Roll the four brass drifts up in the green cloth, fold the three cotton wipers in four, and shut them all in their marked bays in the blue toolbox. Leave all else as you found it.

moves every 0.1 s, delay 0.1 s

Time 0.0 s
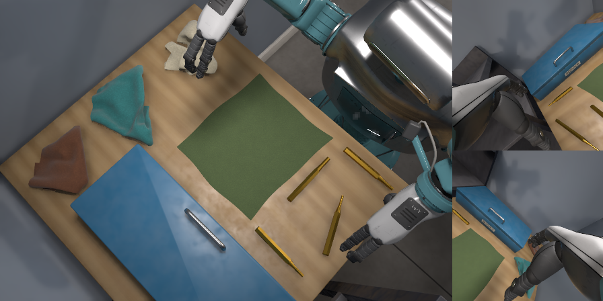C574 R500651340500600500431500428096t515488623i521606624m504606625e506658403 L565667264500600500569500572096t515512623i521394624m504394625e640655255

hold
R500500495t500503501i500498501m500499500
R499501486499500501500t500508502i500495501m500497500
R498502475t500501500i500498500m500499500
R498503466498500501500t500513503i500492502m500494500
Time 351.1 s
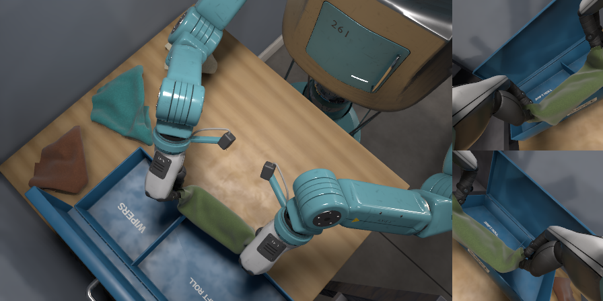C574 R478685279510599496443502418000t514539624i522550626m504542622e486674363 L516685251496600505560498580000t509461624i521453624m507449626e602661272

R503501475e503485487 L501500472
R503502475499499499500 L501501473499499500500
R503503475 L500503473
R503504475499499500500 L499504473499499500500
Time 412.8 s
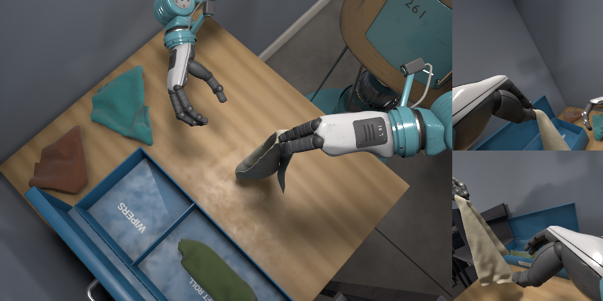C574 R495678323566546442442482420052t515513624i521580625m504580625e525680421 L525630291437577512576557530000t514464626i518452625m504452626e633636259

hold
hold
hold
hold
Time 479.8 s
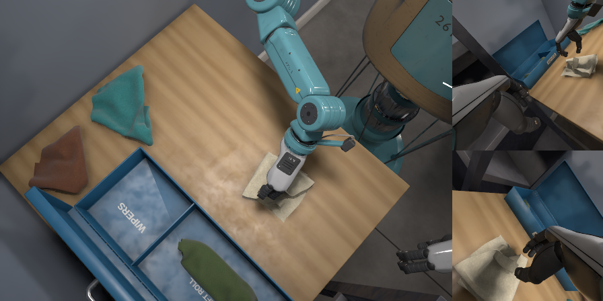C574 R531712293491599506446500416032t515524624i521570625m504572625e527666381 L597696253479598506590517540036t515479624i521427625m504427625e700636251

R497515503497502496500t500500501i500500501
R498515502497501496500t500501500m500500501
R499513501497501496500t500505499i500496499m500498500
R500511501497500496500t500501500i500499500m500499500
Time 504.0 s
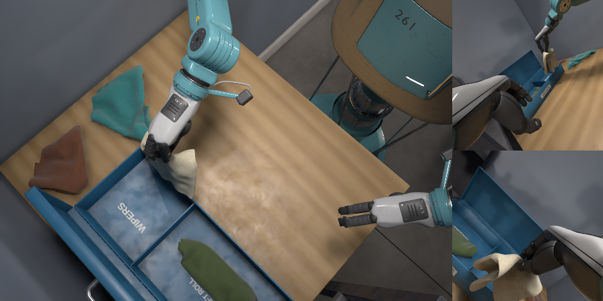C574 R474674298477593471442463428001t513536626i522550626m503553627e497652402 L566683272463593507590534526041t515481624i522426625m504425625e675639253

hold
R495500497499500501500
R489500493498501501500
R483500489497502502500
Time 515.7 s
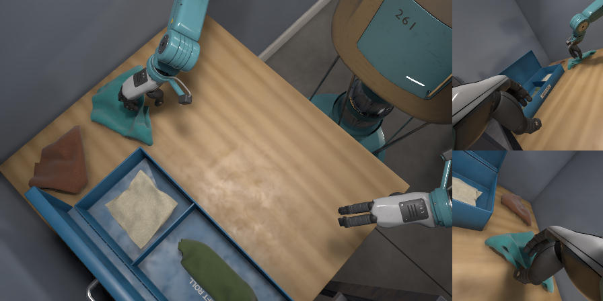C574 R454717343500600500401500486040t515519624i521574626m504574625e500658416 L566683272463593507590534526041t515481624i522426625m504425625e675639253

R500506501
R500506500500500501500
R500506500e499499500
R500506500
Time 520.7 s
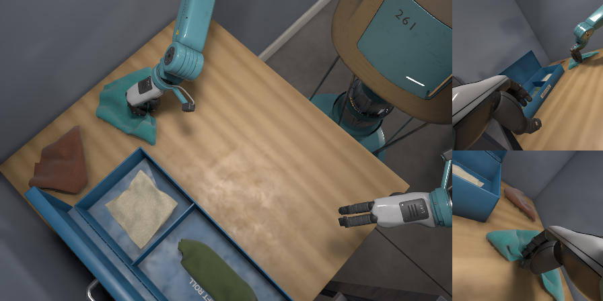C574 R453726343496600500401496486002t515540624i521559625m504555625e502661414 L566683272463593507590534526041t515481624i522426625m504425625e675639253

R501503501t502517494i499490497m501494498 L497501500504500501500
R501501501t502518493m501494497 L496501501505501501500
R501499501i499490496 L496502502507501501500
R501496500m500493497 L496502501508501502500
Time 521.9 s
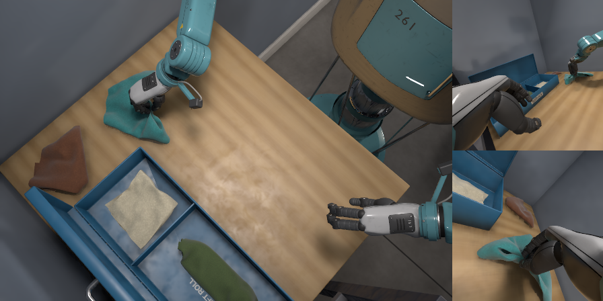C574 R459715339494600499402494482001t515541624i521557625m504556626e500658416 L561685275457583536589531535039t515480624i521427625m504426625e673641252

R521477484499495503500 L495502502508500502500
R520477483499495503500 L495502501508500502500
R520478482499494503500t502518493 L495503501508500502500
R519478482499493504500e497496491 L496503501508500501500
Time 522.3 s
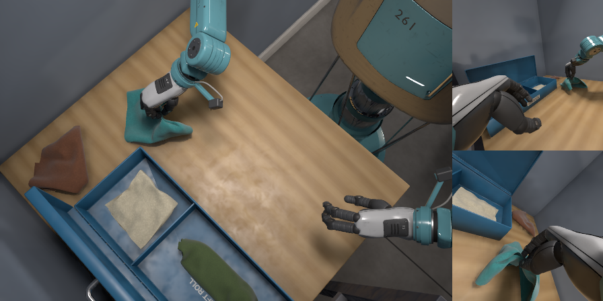C574 R467705332490599497404489474001t515541624i521557625m504556626e500658413 L558685276455577546588529538039t515480624i521427625m504426625e671641252

R520480481499493504500e497496489 L496503501508500501500
R520480480499493504500 L495502502508499502500
R520480480498492505500 L495503502508499502500
R520480480498492505500 L495503502508500502500
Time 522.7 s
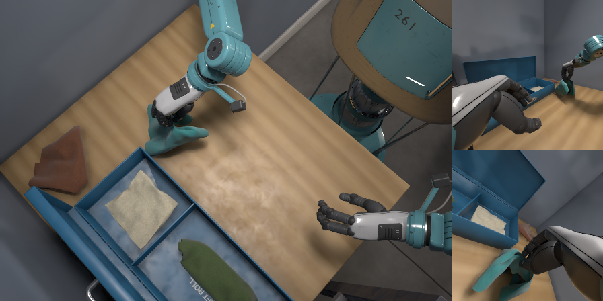C574 R475697323483598494408482465001t515541624i521557625m504556626e499657409 L556686277453570554587526542039t515480624i521427625m504426625e669640251

R520481480498492505500 L495502501507500503500
R520480480497492505500 L495503501508499502500
R520479480497491506500 L495503501508499502500
R519478481497490506500 L495502501508499502500
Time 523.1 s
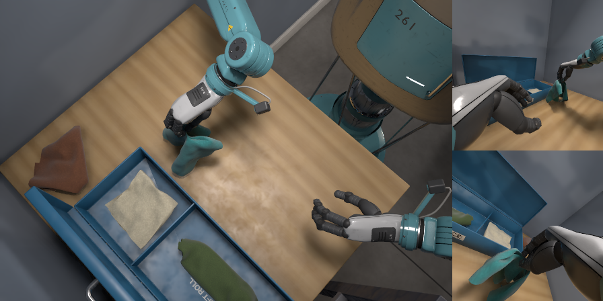C574 R484688315477596487415473454001t515541624i521557625m504556626e499657403 L554687278450561562586524545039t515480624i521427625m504426625e663635249

R518478483496490505500 L495503501507499502500
R518477484496491505500e497494491 L495503501507499502500
R518475485496491506500e497492491 L495503501508499502500
R518474487496490506500 L495503501508499502500
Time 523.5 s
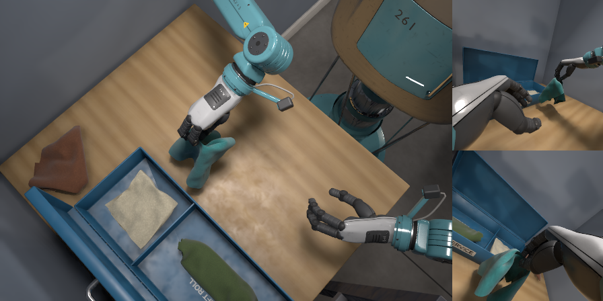C574 R491678307471593479425464445001t515541624i521557625m504556626e498655399 L552688278448552567584521549039t515480624i521427625m504426625e659634248

R518473488495490505500 L495503502508499502500
R518473489495490505500 L495503502508498502500
R517472490495490505500 L495503501508498502500
R516472492494490505500 L495503501507498502500
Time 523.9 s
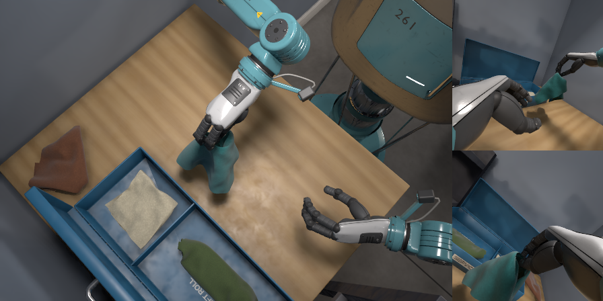C574 R499666302467589468437454437001t516541624i521558625m504556626e497653397 L550689279445543572583517553039t515480624i521427625m504426625e655636248

R516472493494489505500 L495503502507499502500
R515471494494489504500e494488501 L495503502508498502500
R513470495494489504500i499490496 L495503502508498502500
R511469496495488504500 L494503501508498502500
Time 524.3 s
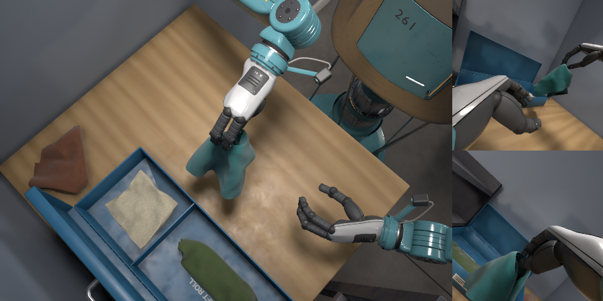C574 R505653299468583455451444433001t516541624i521558625m504556626e495649397 L547690280442533575581514557039t515480624i521427625m504426625e653639249

R511468497495488503500 L494503501507498502500
R509471498495489502500 L495503502507498502500
R507475499495490502500 L496502501506498502500
R505481499497493502500 L497502501504498501500
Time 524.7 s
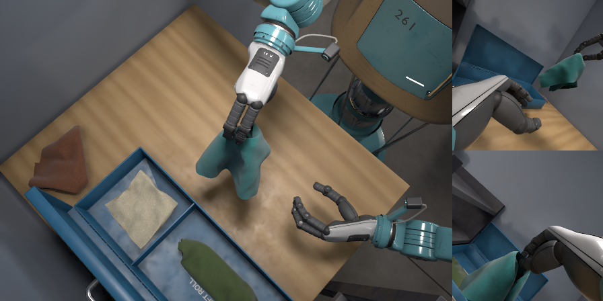C574 R509641297473578444464438430001t516541624i521558625m504556626e493644400 L545690281439523576579510560039t515480624i521427625m504426625e650643250

R503486499498495501500 L498501501503499501500
R502493500
R500498500499499500500
hold
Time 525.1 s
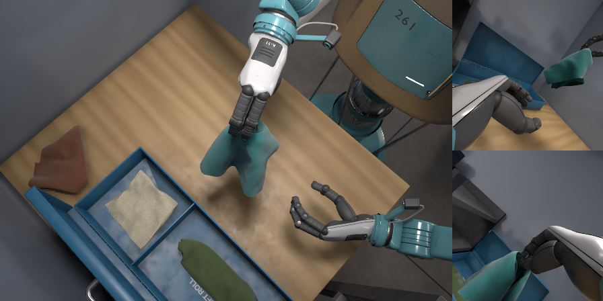C574 R510637297474577441468436430000t516541624i521558625m504556626e493642400 L544690281438521576578509561039t515480624i521427625m504426625e650644250

hold
hold
hold
R500501500
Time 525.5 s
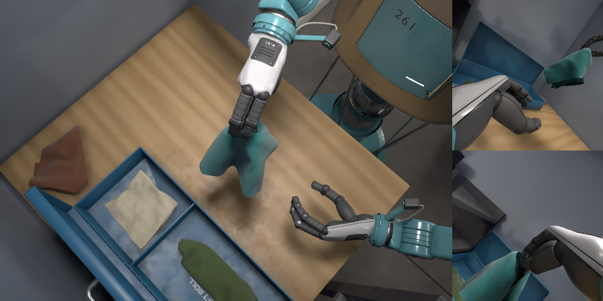C574 R510637297474577441468436430001t516541624i521558625m504556626e493643400 L544690281438521576578509561039t515480624i521427625m504426625e650644250

hold
hold
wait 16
R500501500500501500500 L499499500501497500500t500499500i500501500m500501500e501501500
R500501500500503500500 L498497501502494501500t500497500i500502500
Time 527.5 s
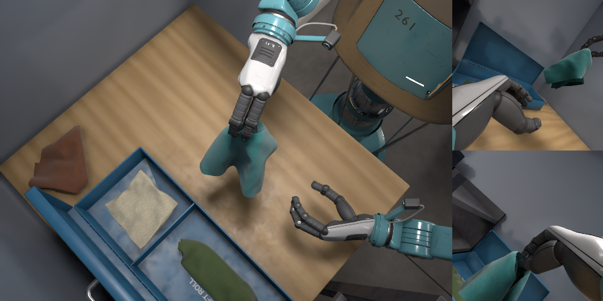C574 R510637297474577441468436430000t516541624i521558625m504556626e493643400 L544690281438520576578509562039t515480624i521427625m504426625e650644250

R500501499500504500500 L497495502504491502500t500499500i500501500
R500500499500505500500 L497494503505488503500t500496500i500503500m500502500
R500501500500505500500 L496494504504487503500t499500500i499500500m500501500
R500501500500506500500 L496494503504486502500t500501500
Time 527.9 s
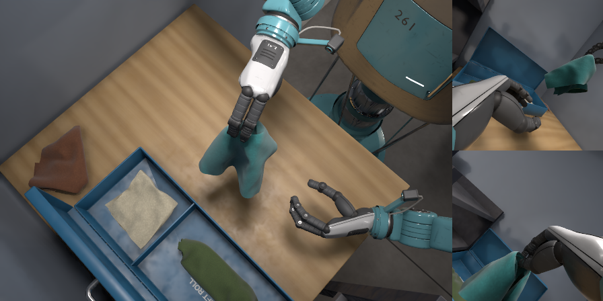C574 R510638297471577443464436432001t516541624i521558625m504556626e494644397 L543688281427514567568507573034t516478624i521429625m504428625e654650253

R499502499501506500500e501498491 L495493503504486503500t500501500i500499500
R499501499500506501500 L495494503504486503500i500501500
R499501499500506501500 L494494504503486503500t500499500
R500502499500505500500 L494495504503487503500t500500501i501500500
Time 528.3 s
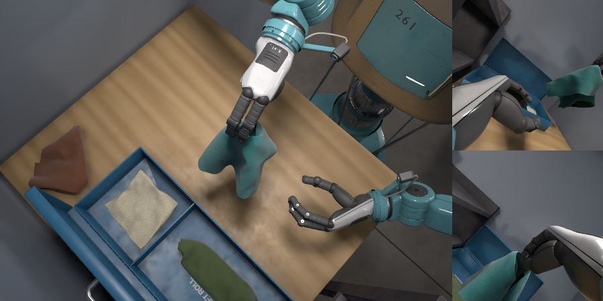C574 R509638297466577446459436436001t516541624i521558625m504556626e494644393 L540685282414508551552505585035t515478624i521429625m504428625e652655255

R499501499500505500500 L493494503503486503500t500496500i500502500m500502500
R500501500500506500500 L493495503503486503500t500499500i500501500m500501500
R500501500500506500500 L492495504502486503500
R500501499500506500500 L492495504502486503500i500499500e481514510
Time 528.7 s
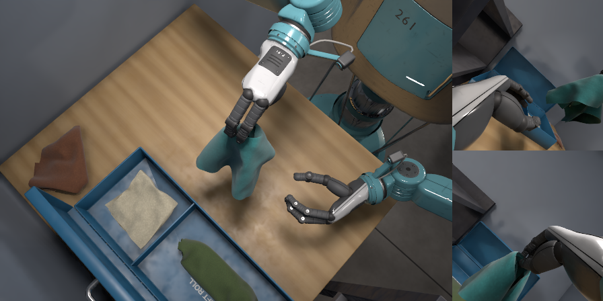C574 R509639297462577449453436439001t516541624i521558625m504556626e496645389 L537683283406502533533503594032t515476624i521430625m504429625e647661259

R499501499500506500500 L492495504502486503500
R499501499501505500500 L491495503501486503500i500499500
R500501499500505501500 L491495503501486502500i500501500
R500501499500506501500 L490495503501486502500i500501500
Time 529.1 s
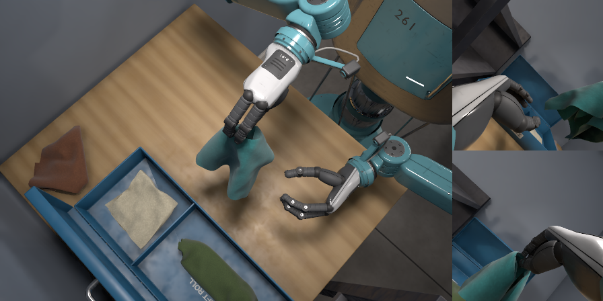C574 R509639296458577452449436443001t515541624i521558625m504556626e497645385 L533680283401498513513502599033t515477624i521429625m504429625e638667264

R500502499500506500500 L490495502501486503500
R499502499500505500500 L490496503501486503500
R499501500500505500500 L490497503501487502500e476509519
R499501500500505500500 L491497502501488501500t500499500
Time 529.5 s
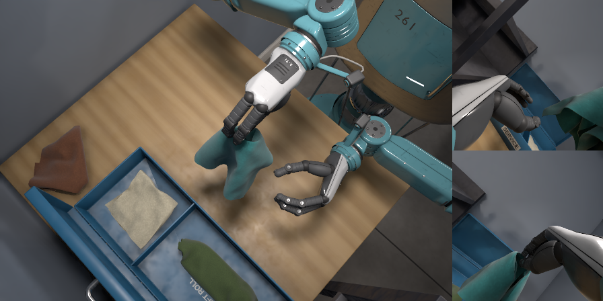C574 R508640296453577456444436447001t515541624i521558625m504556626e498646381 L529678284400495493493501600032t515477624i521430625m504429625e629673272

R500500499500503500500 L493497501500491501500m500501500
R500500499500502500500 L496498501500494501500
R500500500 L498499501
hold
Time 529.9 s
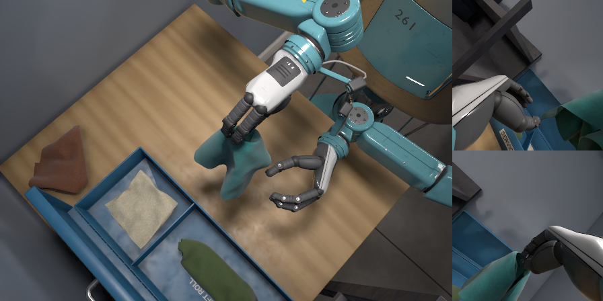C574 R508640296452577458442436450001t515541624i521558625m504556626e499646379 L526677284402493481481500598031t515476624i521430625m504430625e624674277

hold
hold
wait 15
L498500502500498500500
L495499504500497500500
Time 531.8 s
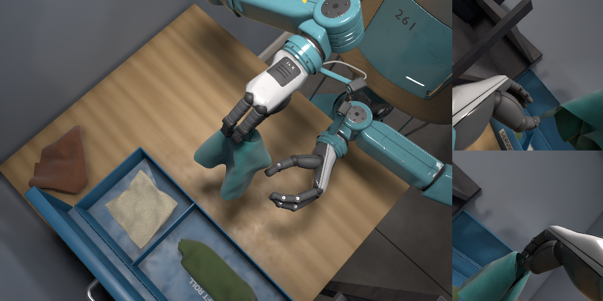C574 R508640296452577458442436450001t515541624i521558625m504556626e499646379 L526677284402493481481500598031t515476624i521430625m504430625e623674277

L492499506500496500500
L490498507500495500500
L490498507499494500500
L489498506499494500500
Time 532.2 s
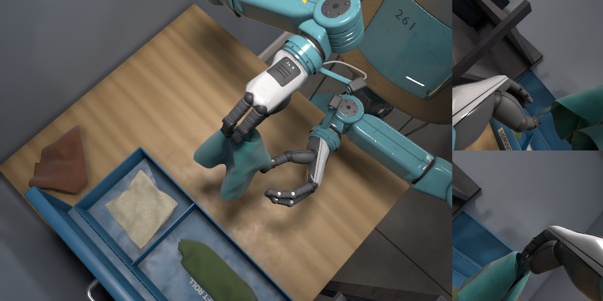C574 R508640296452577458442436450001t515541624i521558625m504556626e499646379 L523677286404493474474500597031t515476624i521430625m504430625e618676283

L490498502500494500500
L491498497501494500500e486496509
L491498494500495500500
L490498492500497500500
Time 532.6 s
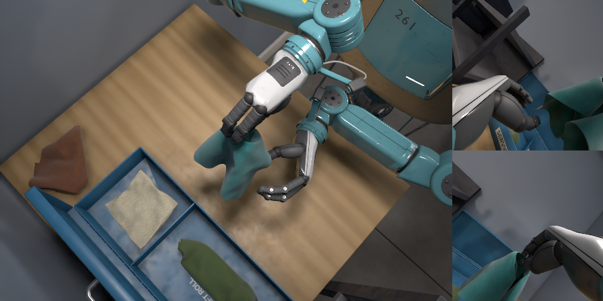C574 R508640296452577458442436450001t515541624i521558625m504556626e499646379 L519676286406493466466500594031t515476624i521430625m504430625e612674288

L490499492500498499500
L491499492
L492499492500499500500
L493500493
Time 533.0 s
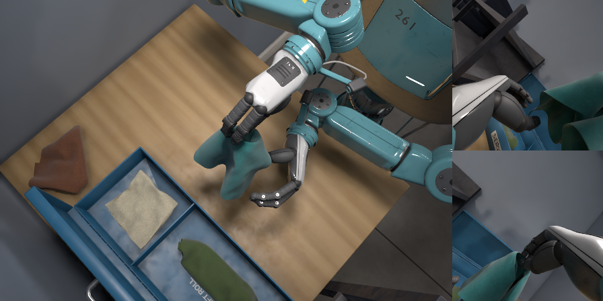C574 R508640296452577458442436450001t515541624i521558625m504556626e499646379 L515675282407493463463501593031t515476624i521430625m504430625e609673289

L495500495
L497499496
hold
hold
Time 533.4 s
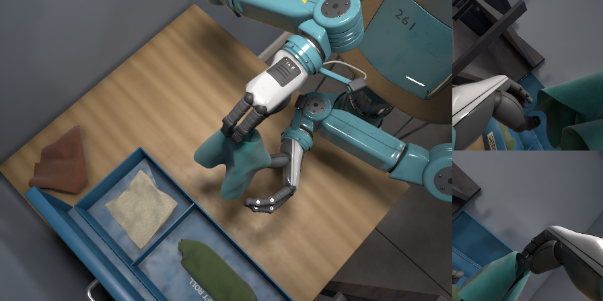C574 R508640296452577458442436450001t515541624i521558625m504556626e499646379 L513675280407493463463500593031t515476624i521430625m504430625e608673289

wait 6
Lt500497500i500503500m500503500
Lt500495500i500505500m500505500
hold
Lt500496500i500505500m500505500
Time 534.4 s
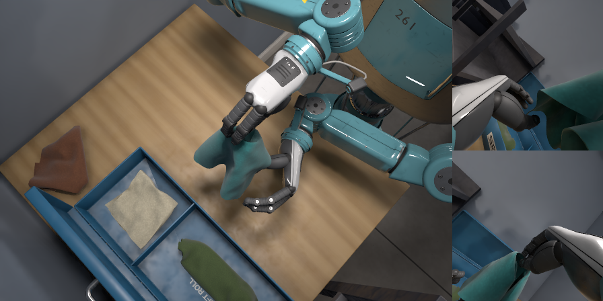C574 R508640296452577458442436450001t515541624i521558625m504556626e499646379 L513675280407493463463501593023t516472624i521434625m504434625e608673289

Lt500496500i500505500m500505500
Lt500496500i500505500m500505500
Lt500496500i500505500m500505500
Lt499496500i500505500m500505500
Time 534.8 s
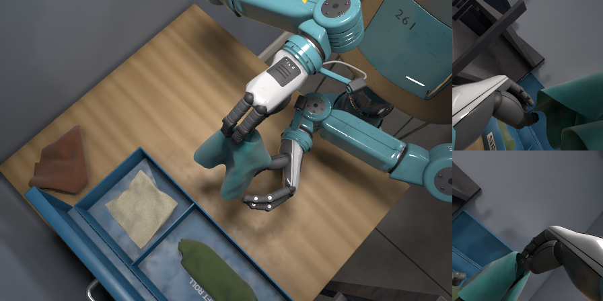C574 R508640296452577458442436450001t515541624i521558625m504556626e499646379 L513675280407493463463501593013t516468624i521440625m504440625e608673289

Lt499496500i500505500m500505500
Lt500496500i500505500m500505500
Lt500495500i500506500m500505500
Lt500495500i500506500m500505500
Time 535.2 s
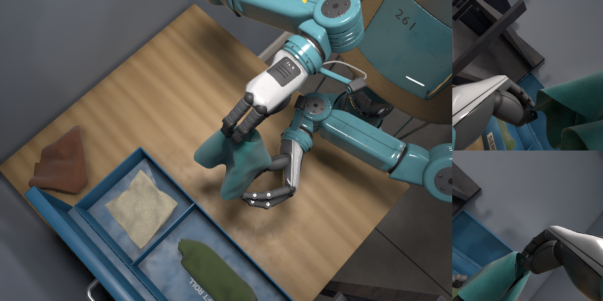C574 R508640296452577458442436450001t515541624i521558625m504556626e499646379 L513675280407493463463501593003t515463624i521446626m504446625e608673289

Lt500495500i500506499m500505500
Lt500495500i500506498m500505500
Lt500493500m500505500
Lt500495499i500503499m500501499
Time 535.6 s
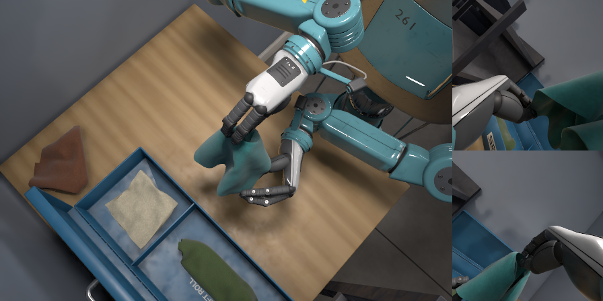C574 R508640296452577458442436450001t515541624i521558625m504556626e499646379 L513675280407493463463501593000t515462626i522449626m504450626e608673289

Lt501489496i499507498m501503498
Lt502483493i498511496m501506496
Lt502479492i498514494m501508496
Li498513495
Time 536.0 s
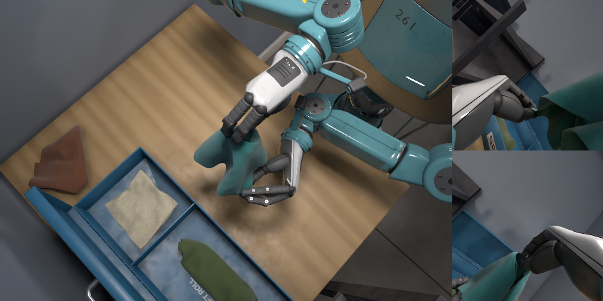C574 R508640296452577458442436450001t515541624i521558625m504556626e499646379 L513675280407493463463501593000t514462625i521450626m504451626e608673289

hold
hold
hold
hold
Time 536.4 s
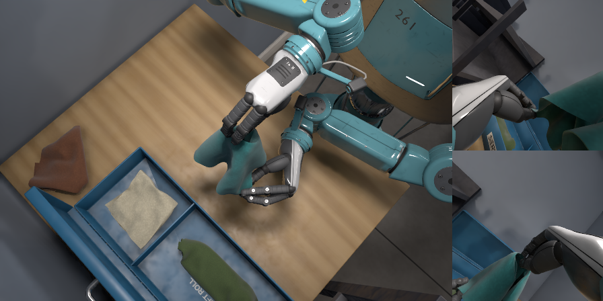C574 R508640296452577458442436450001t515541624i521558625m504556626e499646379 L513675280407493463463501593000t514461625i520450626m504451626e608673289

hold
hold
hold
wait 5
R499501500 L500500500500501500500
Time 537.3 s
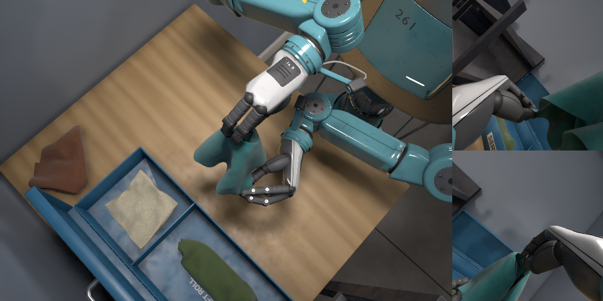C574 R508640296452577458442436450001t515541624i521558625m504556626e499646379 L513675280407493463463501593000t514461625i520450626m504451626e608673289

R498502500 L501500500500503500500
R497503500501499500500 L503500500500505499500
R496503500 L504499501500508498500
R494504500500499500500 L505499501499511498500e514496480
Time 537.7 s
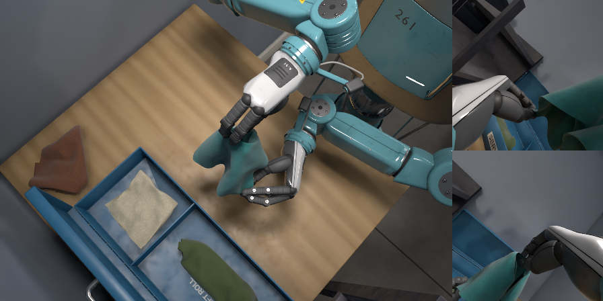C574 R507641296452577458442436449001t515541624i521558625m504556626e499646380 L514675281405494470470501595000t514461625i520450626m504451626e612673285

R493505500500499500500 L506499501499513498500e516495477
R492506500500498499500 L506498501499514498500e519494476
R491506501 L506498502499515498500e520492476
R491506501501498500500 L506498502499516498500
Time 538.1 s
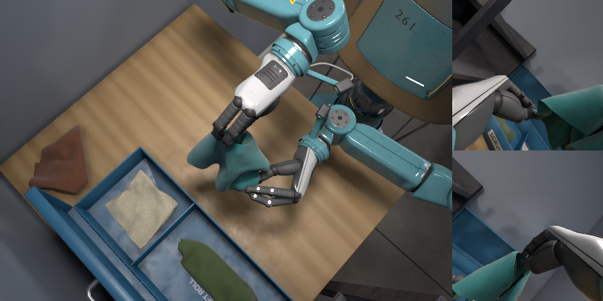C574 R504644296454578457443437448001t515541624i521558625m504556626e498647384 L516674282401497489489503599000t514461625i520450626m504451626e619670275

R491507501 L506498502499517498500
R492508501501499499500 L506498502498517497500
R492508501 L506498502498517497500
R492508501500499499500 L506497502498516497500
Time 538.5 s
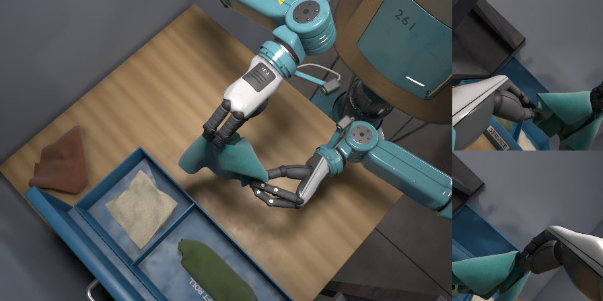C574 R500647297455578458443438446001t515541624i521558625m504556626e497648389 L518674284401501514514505599000t514461625i520450626m504451626e628665266

R493508501e497499509 L505498502498515498500
R494508501 L504498502497514498500
R494507501501500499500 L504497503497514498500e511483486
R494509502 L503497503497514497500
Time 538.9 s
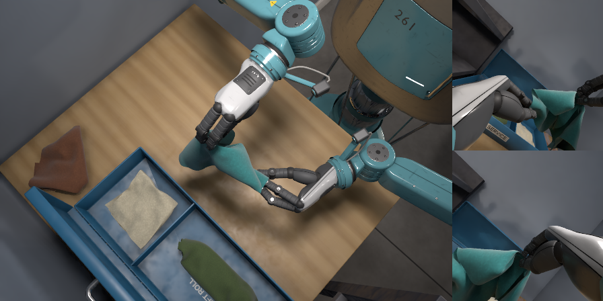C574 R497650297456579458443439445001t515541624i521558625m504556626e496648392 L521673286406505534535508593000t514461625i520450626m504451626e634659259

R494510502501500499500 L503497503497514497500
R494511502501500499500 L503497504497515497500
R494510502501500499500 L503496505496515498500
R495510502501500499500 L502496505495515498500
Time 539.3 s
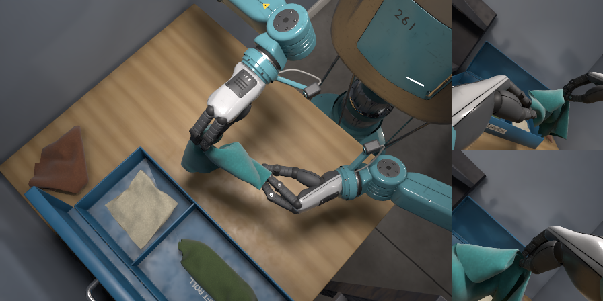C574 R495655298457580459442441444001t515541624i521558625m504556626e496649395 L522672289416511553554511583000t514461625i520450626m504451626e638653255

R495509502501500499500 L502496504495514498500
R496508501501500499500 L502495504495514498500
R496508500501500499500 L502495504495513498500
R497507500501500499500t501512495i500492497m501494497 L502495504495512498500
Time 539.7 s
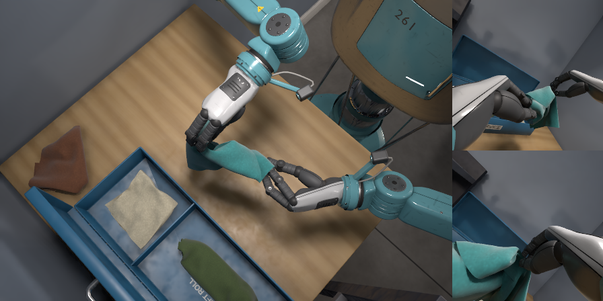C574 R493658298458582460441442443001t515541624i521558625m504556626e496650396 L524670291429518568570515570000t514461625i520450626m504451626e640650254

R497506500501500499500t500502499i500497500m500499499 L502495504494512498500
R498505500501500499500t500493500i500502500m500504499 L502495503493511498500
R498505500501500499500t500494500i500501500m500503499 L501494502493509499500
R498504499501500499500t500488500i500507500m500509500 L501493502493508499500
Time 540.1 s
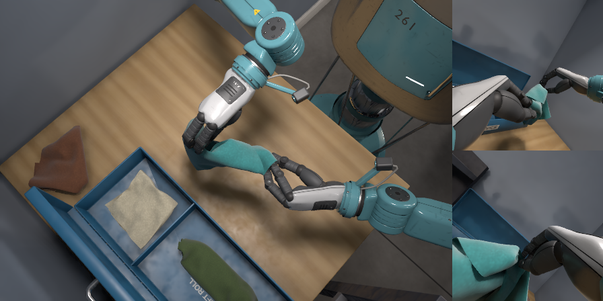C574 R492661298459583461440444442006t515537624i521558625m504558625e496651397 L525668293441526576581519556000t514461625i520450626m504451626e642651254

R498504499501500499500t500495500i500503500m500503500 L501492502492507499500
R498504500501500499500t500493500i500507500m500507500 L502490501491507499500
R499504500501500499500t500498500i500503500m500502500 L502489501490506499500
R499504500501500499500t500492500i500508500m500508500 L502488501490506499500
